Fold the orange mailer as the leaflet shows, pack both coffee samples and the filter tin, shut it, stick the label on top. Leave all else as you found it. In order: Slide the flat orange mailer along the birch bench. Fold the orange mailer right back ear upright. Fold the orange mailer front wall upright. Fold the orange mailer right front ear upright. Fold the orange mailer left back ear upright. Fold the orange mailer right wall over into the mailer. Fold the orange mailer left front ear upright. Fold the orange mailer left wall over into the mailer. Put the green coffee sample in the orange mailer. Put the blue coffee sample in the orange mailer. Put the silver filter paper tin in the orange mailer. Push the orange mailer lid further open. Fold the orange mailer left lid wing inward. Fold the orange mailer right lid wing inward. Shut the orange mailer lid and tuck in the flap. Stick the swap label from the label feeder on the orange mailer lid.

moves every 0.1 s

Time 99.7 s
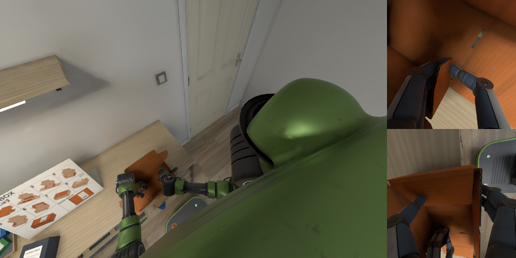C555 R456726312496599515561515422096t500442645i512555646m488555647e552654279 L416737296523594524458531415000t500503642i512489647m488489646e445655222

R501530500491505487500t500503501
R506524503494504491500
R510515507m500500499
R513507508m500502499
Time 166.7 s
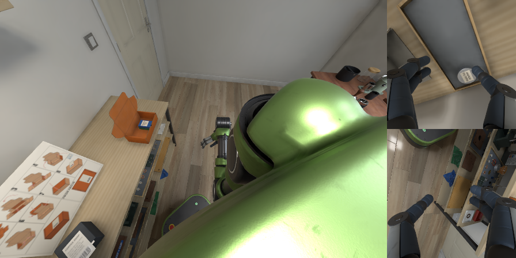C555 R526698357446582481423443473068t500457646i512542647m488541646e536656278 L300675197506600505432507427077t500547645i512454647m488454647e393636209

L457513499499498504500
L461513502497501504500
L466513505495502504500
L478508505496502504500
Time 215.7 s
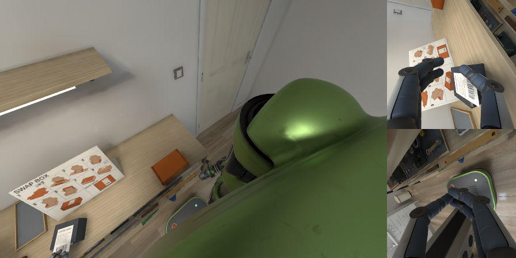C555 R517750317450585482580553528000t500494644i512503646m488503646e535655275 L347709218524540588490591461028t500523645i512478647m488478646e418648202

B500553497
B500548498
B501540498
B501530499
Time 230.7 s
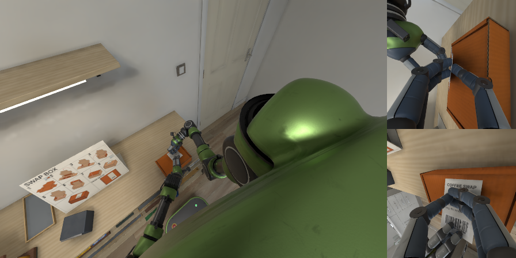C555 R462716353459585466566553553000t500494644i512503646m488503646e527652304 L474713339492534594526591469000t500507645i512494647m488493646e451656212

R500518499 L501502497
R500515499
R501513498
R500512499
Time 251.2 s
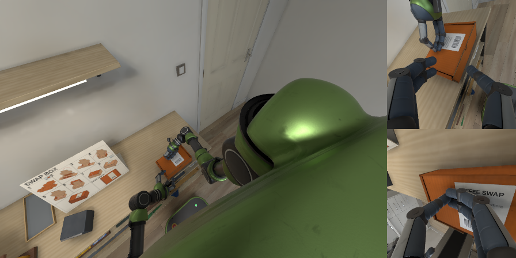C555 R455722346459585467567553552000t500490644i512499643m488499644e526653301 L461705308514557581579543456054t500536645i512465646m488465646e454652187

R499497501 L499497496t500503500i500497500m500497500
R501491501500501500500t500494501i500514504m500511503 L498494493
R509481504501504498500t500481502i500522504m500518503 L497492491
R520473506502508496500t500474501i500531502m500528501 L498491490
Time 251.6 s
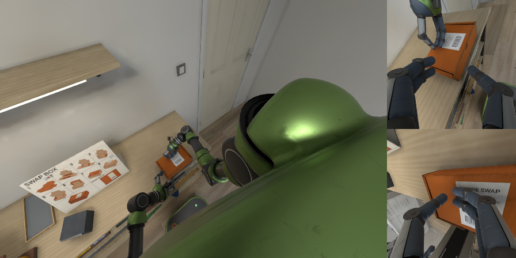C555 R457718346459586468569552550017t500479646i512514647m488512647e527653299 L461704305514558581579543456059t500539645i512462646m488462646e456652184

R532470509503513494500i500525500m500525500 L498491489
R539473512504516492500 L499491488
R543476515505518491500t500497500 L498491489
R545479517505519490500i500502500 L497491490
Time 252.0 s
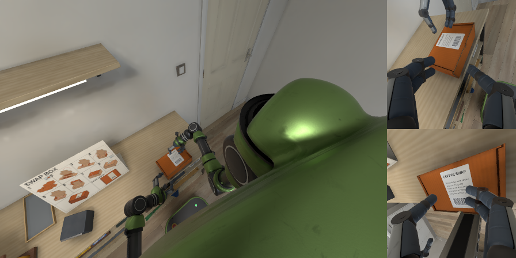C555 R471709352462591481582542538052t500464646i512534647m488533647e533655289 L460700302514557581579543456060t500539645i512462646m488462646e456651181

R545480517505520490500 L497492490
R543481516505519491500t500501500i500499500 L498493490
R529487510504513493500 L499495493
R515493504t500501500
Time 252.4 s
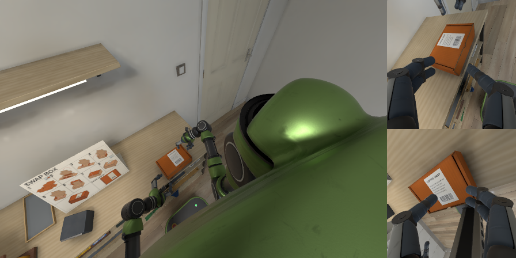C555 R484703357469595493592532522052t500465646i512534647m488533647e536656281 L459698299514557581579543456060t500539645i512462646m488462646e458650179

Ri500499500
hold
hold
hold
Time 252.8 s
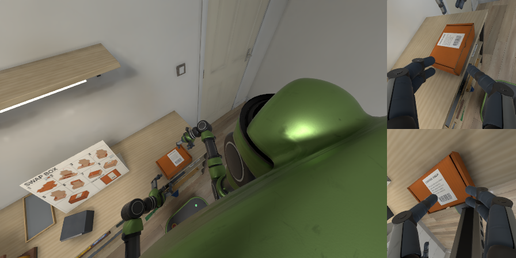C555 R485703357470595493593531521051t500465646i512533647m488533647e536656280 L459698299514557581579543456060t500539645i512462646m488462646e458650178

hold
L501499498
hold
L501499498
hold
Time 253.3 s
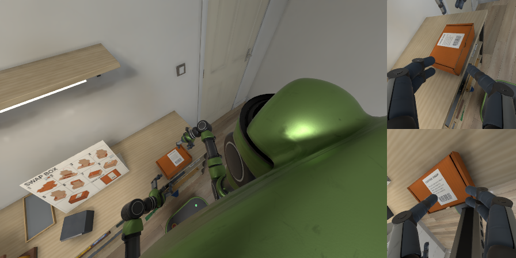C555 R485703357470595493593531521051t500465646i512533647m488533647e536656280 L459698299514557581579543456060t500539645i512462646m488462646e458649178

hold
hold
hold
hold
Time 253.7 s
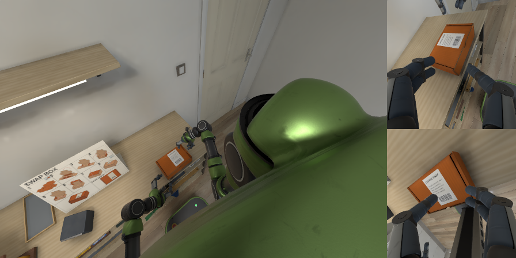C555 R485703357470595493593531521051t500465646i512533647m488533647e536656280 L459698299514557581579543456060t500539645i512462646m488462646e458649178

hold
hold
hold
hold
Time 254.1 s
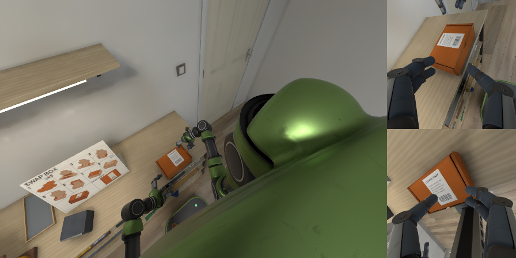C555 R485703357470595493593531521051t500465646i512533647m488533647e536656280 L459698299514557581579543456060t500539645i512462646m488462646e458649178

done
